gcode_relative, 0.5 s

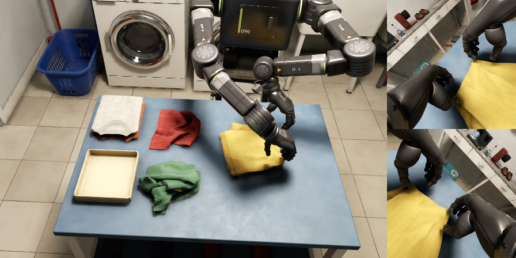R 538 98 80, -2 -4 -100, -30 95 -3, 37, tips 15 21 125, 21 73 126, 4 73 125, -13 73 122, -28 75 109. L 405 102 80, 13 -9 -99, -38 -92 3, 42, tips 15 -18 124, 21 -75 125, 4 -75 125, -12 -76 122, -28 -77 109. Base. Camera 1363 -101 1034, -68 -7 -73, -12 99 2

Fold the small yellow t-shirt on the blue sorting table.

T1 G91 G1 X1.9 Y-44.0 Z26.6 A1.3 B-1.0 C-1.0 S41.0
T2 G91 G1 X10.3 Y44.4 Z25.8 A2.6 B2.6 C-18.3 S42.2
